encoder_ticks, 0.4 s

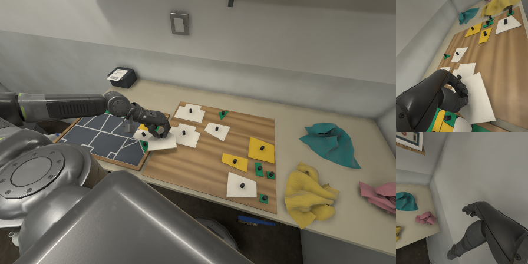R joints 159 58 -104 75 -94 115 -145, 348 -464 623, 0 0 -100, 87 -50 0, 96, tips 15 -12 123, 21 106 124, 4 106 125, -13 107 122, -28 104 102. L joints 85 102 -112 121 94 -32 -23, 297 386 72, -3 -3 -100, -83 56 1, 5, tips 15 -35 124, 23 -54 126, 6 -56 125, -10 -43 56, -22 -41 51. Torso joints 364. Base. Head 33 52. Camera 54 41 599, 51 34 -79, 55 -84 0
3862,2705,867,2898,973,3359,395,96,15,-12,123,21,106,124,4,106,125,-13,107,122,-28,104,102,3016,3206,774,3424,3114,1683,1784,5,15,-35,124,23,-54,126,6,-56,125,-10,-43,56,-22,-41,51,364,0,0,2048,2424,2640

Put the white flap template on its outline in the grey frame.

3858,2708,873,2902,970,3360,396,96,15,-12,123,21,106,124,4,106,125,-13,107,122,-28,104,102,3114,3358,709,3293,3426,1422,1185,0,17,-48,120,22,-46,122,6,-50,122,-10,-43,56,-21,-41,52,365,0,0,2048,2424,2639
